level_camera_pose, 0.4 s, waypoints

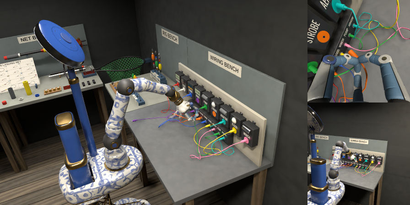R 171 953 1435, 59 79 -18, -80 53 -26, 1, tips 0 -9 130, 8 1 134, -8 1 134. Base. Camera 1930, -5 49 87, 99 10 0
R543738609559579482420553474001t500500500i500500500m500500500 B500500500

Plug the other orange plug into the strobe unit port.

R558737611569571485436551443004t500508494i480492482m521491482
